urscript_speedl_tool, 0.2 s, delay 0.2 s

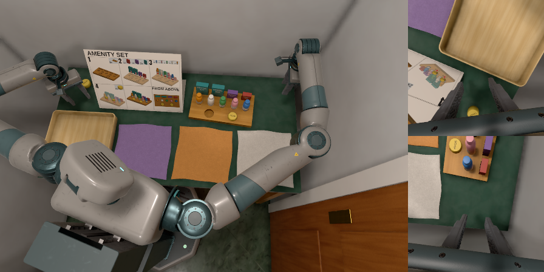R 365 992 591, 0 100 1, 11 -1 99, 44. L -568 1041 557, 1 100 -1, -88 0 -48, 62. Base. Camera 1161, 0 94 34, 100 0 0

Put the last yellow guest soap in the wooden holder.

speedl(in_tool([0.000, 0.000, 0.000, 0.00, 0.00, 0.00]), a=5) # right
rq_move(167) # right
speedl(in_tool([-0.155, -0.027, 0.039, 0.00, 0.00, -0.03]), a=5) # left
rq_move(132) # left
set_base([0.000, 0.000, 0.00])
